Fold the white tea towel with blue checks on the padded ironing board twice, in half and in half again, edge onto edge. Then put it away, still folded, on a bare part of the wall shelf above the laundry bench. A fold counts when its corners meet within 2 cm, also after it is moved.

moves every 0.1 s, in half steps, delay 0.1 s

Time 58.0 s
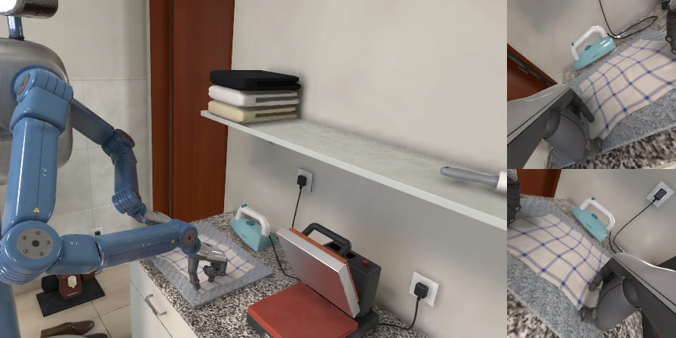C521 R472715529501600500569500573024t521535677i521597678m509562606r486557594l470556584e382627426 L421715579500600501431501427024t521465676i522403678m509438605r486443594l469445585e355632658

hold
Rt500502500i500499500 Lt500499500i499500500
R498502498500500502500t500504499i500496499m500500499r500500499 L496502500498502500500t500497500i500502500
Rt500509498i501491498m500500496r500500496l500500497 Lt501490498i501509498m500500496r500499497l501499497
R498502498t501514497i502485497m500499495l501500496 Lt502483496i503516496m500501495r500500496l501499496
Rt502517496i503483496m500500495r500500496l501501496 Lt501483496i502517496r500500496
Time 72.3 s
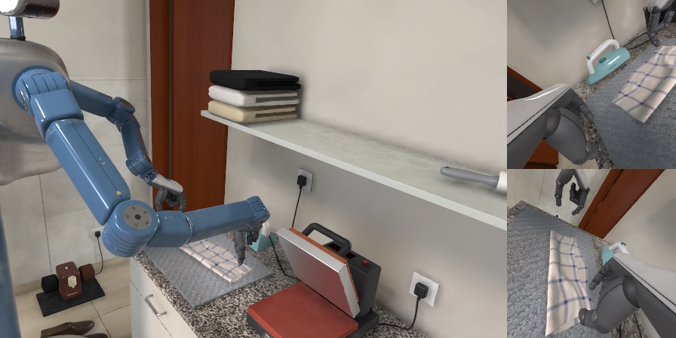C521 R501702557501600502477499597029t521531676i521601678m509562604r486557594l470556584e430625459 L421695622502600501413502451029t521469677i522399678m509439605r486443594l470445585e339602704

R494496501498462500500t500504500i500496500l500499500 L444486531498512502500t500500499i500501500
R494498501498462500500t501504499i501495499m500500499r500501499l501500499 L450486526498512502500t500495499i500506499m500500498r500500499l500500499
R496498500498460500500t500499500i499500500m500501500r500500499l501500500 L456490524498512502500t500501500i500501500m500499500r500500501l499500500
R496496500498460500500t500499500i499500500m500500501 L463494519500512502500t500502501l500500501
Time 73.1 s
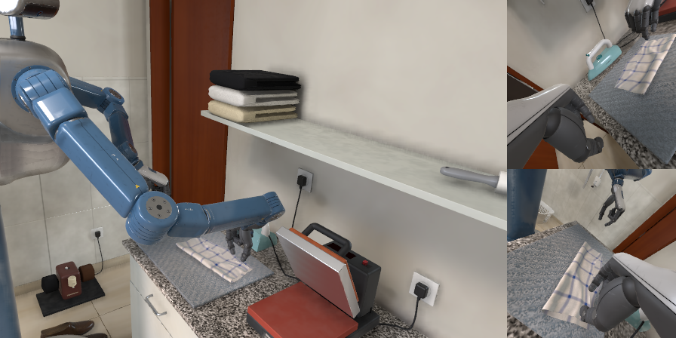C521 R500702557500600501431499573020t522537676i522596677m509561604r486557593l470556584e439625472 L405692631501600500406501466021t521464676i522406677m509438604r486443593l470445584e325594715

Rt500500501i500500499m499500500r499500500l500501500 L496498500i500499500
Ri500501500
Rm500500501r500500501l500500501
Rt500499500 L504498496i500499500
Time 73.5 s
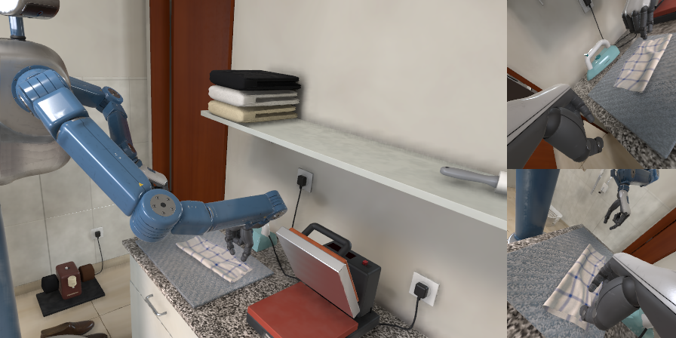C521 R500702557500600501427499568021t521536677i522596677m509562605r486557593l469556584e440624474 L404692631501600500405501468023t521464677i522403678m509438606r486443594l470445585e324594716

L519500482500498500500t500496499i500503499m500500498r500500499l500500499
Rl501500500 L537504463500494500500t500499500i499500500m499500500r499500500l500499500
L554508445502492500500t500499500i499500500l500499500
L565508434502492498500t500495499i500504499m500500498r500500498l500500499
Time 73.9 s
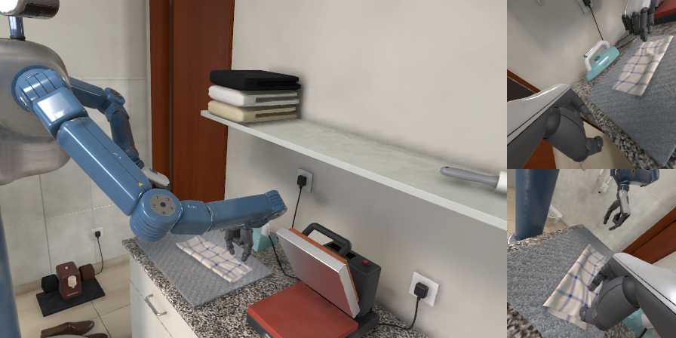C521 R500702557500600500427500568023t521535677i522597678m509562605r486557594l469556585e440624474 L408693628500600499406500466020t521462676i522404677m509438605r486443594l470445584e329596713

L574508427502492498500t500499500i500501500m500501500r501500500l501500500
L576508425502492498500t500498500i500503500m500500501
L578508425500490498500t500500501m500500501r500500501
L576508425500490498500t500497500r499500500
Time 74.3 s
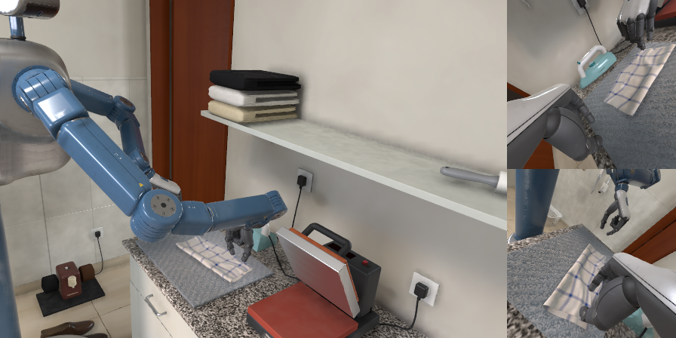C521 R501702557500600500427500568023t521535677i522597678m509562605r486557594l470556585e440624474 L424695613500600500408500461018t521461676i522405678m509439605r486443593l470444584e346602698

L578508425500490496500t500501500i500499500
L578508425502490496500t500498500i500502500
L578508425502490496500t500498500i500503500e558528401
L578508423502490496500t500497500e535554397
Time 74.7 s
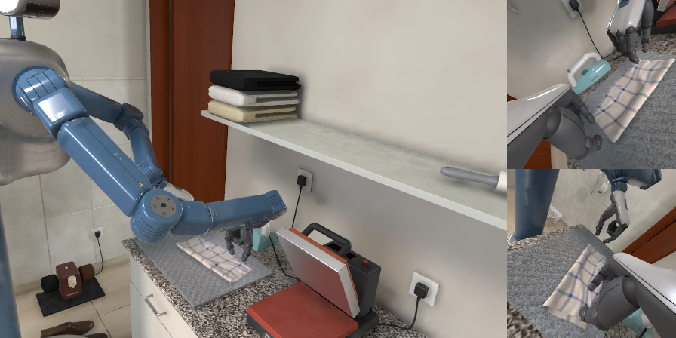C521 R500702557500600500427500568023t521535677i522597678m509562605r486557594l470556585e440624474 L443698596500600501412501453016t521459676i522406678m509438605r486443594l470444584e363608675

L578514423502490496500t500501500i499500500e512584387
L574520429502490496500t500495499i500504499m500500499r500500499l500500499e504584381
L567524438501490494500t500501500i500499500m500500501r500500501l500501500e513552389
L556524449501492494500i500499500m500500501r500500501e520522406
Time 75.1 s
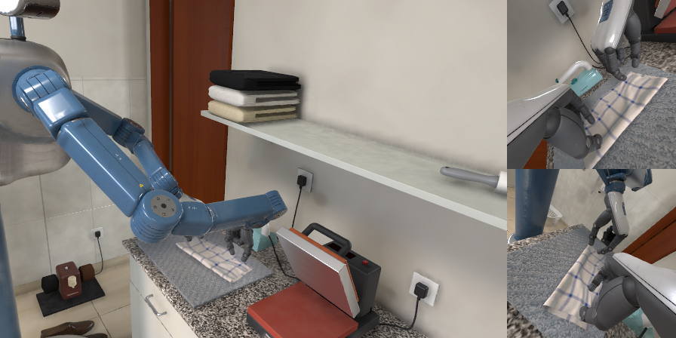C521 R500702557500600500427500568023t521535677i522597678m509562605r486557594l470556585e440624474 L457701582500600501415500448013t522458676i522408678m509438605r486443593l470444584e365620657

L543520460501494494500t500498500i500503500m500500499r500500499l501500500
L530518475499494494500t500495499i500505499l500499499
L515522491t500497500i500503500m500500499
L504526504t499503500i499498500m500500501r500500501l500500501
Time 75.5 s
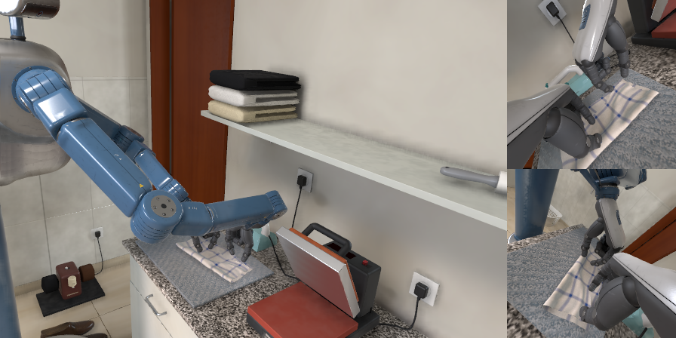C521 R501702557500600500427500568023t521535677i522597678m509562605r486557594l470556585e440624474 L468706573501600502418502443009t522455676i522411677m509438604r486443593l470444584e369623641

L501526508t499506501i499496501
L503520508
L502516506
L502514504
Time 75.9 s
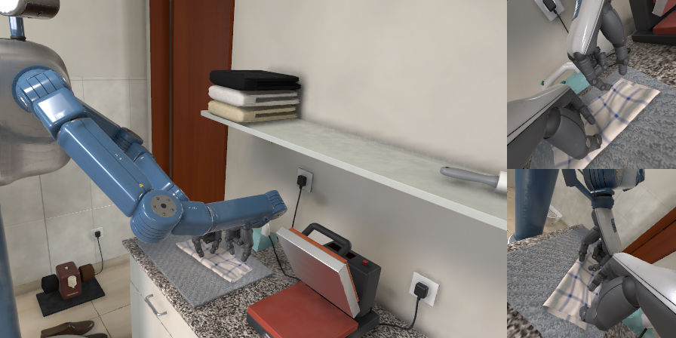C521 R500702557500600500427500568023t521535677i522597678m509562605r486557594l470556585e440624474 L469712573502600501418503443014t521459676i522409678m509438605r486443594l469444585e369624639

L502512504
L500508504
L498504502
hold
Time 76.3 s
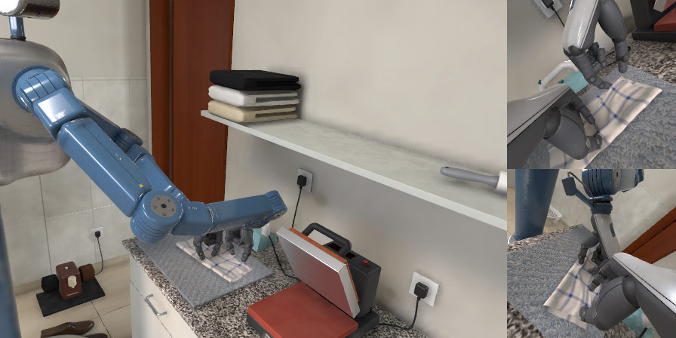C521 R500702557500600500427500568023t521535677i522597678m509562605r486557594l470556585e440624474 L470715574502600501418503443015t521459677i521409678m509438605r486443594l469444585e369625638

Lt501500500
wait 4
L498500502
hold
hold
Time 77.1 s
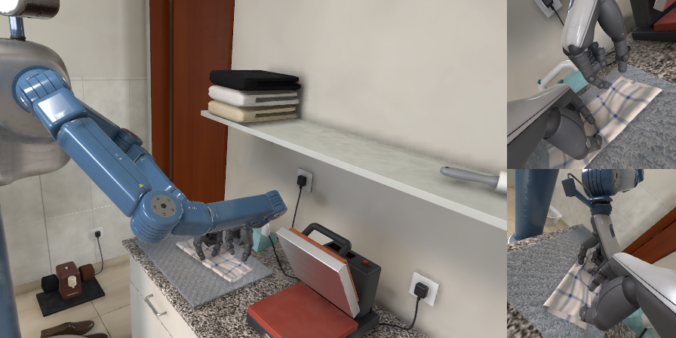C521 R500702557500600500427500568023t521535677i522597678m509562605r486557594l470556585e440624474 L470715574502600501418503443015t521460676i521409678m509438605r486443594l469444585e369625638

L498502500t501502500i500497500
L498502502
L500500504t502503500
L502500504t502505501i500497500
L502502504t501505501
